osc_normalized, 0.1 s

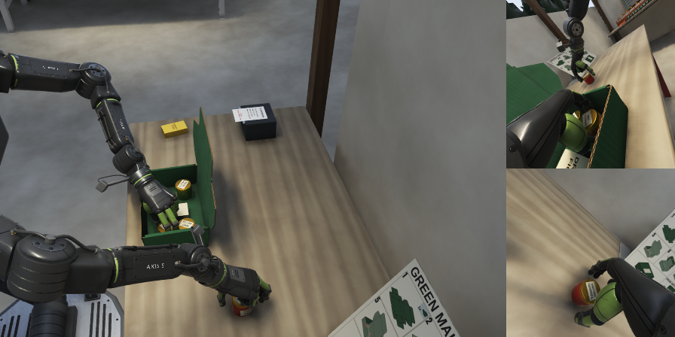R 631 -321 40, 0 -1 -100, 100 -1 0, 78, tips 15 0 124, 24 93 126, 6 93 125, -10 40 66, -21 39 59. L 466 -66 38, 20 -31 -93, -50 78 -37, 45, tips 14 -15 124, 23 -75 125, 6 -76 125, -10 -43 56, -22 -42 50. Base. Camera 529 -906 989, 16 73 -67, 98 -20 1

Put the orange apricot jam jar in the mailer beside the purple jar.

[0.000, 0.000, 0.000, 0.000, 0.000, 0.000, -0.14, 0.000, 0.000, 0.000, 0.000, 0.000, 0.000, 0.000, 0.000, 0.000, 0.000, 0.000, 0.000, 0.000, 0.000, 0.000, 0.000, 0.000, 0.000, 0.000, 0.000, 0.000, 0.34, 0.000, 0.069, 0.006, 0.000, -0.019, 0.000, 0.000, -0.031, 0.006, 0.000, 0.000, 0.000, 0.000, 0.000, 0.000, 0.000, 0.000, 0.000]
